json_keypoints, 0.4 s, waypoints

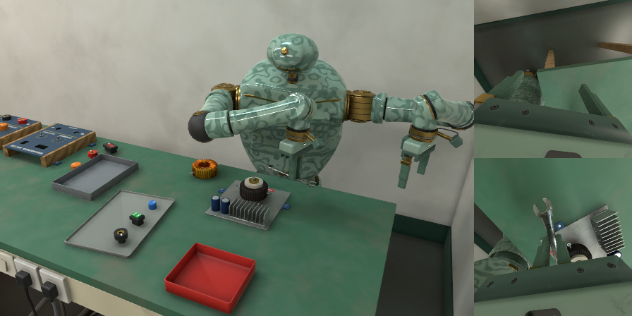R 501 27 113, 0 0 -100, 83 -55 0, 13. L 500 359 135, 1 -1 -100, 79 -61 1, 110. Base. Camera 1553 11 694, -88 -13 -45, -15 99 0
{"right": {"points": [500.6, 26.4, 232.7, 487.1, 35.9, 112.7, 514.9, 17.6, 112.8]}, "left": {"points": [499.3, 359.9, 254.8, 551.5, 318.8, 135.6, 448.7, 398.4, 134.0]}, "base": [0.0, 0.0, 0.000]}

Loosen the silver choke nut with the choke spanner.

{"right": {"points": [467.3, -2.0, 230.0, 465.6, 7.2, 110.0, 470.0, -12.3, 110.1]}, "left": {"points": [499.4, 360.2, 254.4, 551.5, 319.1, 135.2, 448.8, 398.7, 133.7]}, "base": [0.0, 0.1, 0.000]}
